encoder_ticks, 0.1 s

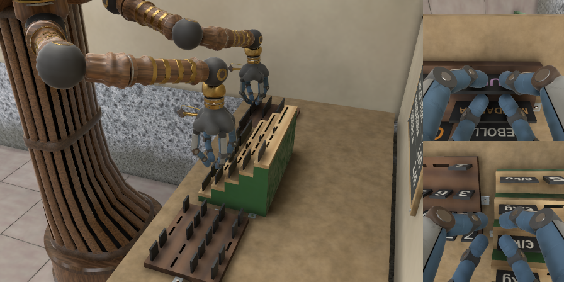R joints 55 96 -103 108 87 -79 14, 661 -317 165, 3 -9 -100, 77 64 -4, 29, tips 0 -24 178, 24 0 179, 0 24 179, -24 0 179. L joints -36 85 107 106 -76 -74 -122, 650 372 60, 7 -1 -100, -65 76 -5, 28, tips 0 24 179, 24 0 179, 0 -24 179, -24 0 179. Torso joints 339. Base. Camera 971 -1360 880, -25 82 -51, 96 29 -1
2671,3140,879,3279,3036,1146,2207,29,0,-24,178,24,0,179,0,24,179,-24,0,179,1638,3010,3266,3250,1186,1201,655,28,0,24,179,24,0,179,0,-24,179,-24,0,179,339,0,0,2048

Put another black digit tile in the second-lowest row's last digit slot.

2701,3146,858,3253,3015,1158,2157,29,0,-24,178,24,0,179,0,25,180,-23,0,179,1637,3012,3265,3251,1185,1200,655,28,0,24,179,24,0,178,0,-24,178,-25,0,178,338,0,0,2048
